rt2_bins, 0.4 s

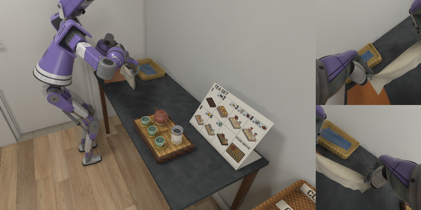R 414 -215 930, 0 0 -100, 100 0 0, 0, tips 11 50 118, 20 38 121, 3 57 124, -13 47 121. L 413 -18 930, -1 0 -100, -100 0 1, 0, tips 15 -37 123, 22 -48 125, 4 -45 124, -12 -47 122. Base. Camera -65 -1518 1636, 38 72 -59, 89 -45 3

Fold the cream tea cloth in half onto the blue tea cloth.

0 142 140 143 128 128 128 255 128 128 128 128 128 128 128 128 128 128 128 128 143 140 143 128 128 128 255 128 128 128 128 128 128 128 128 128 128 128 128 128 128 128
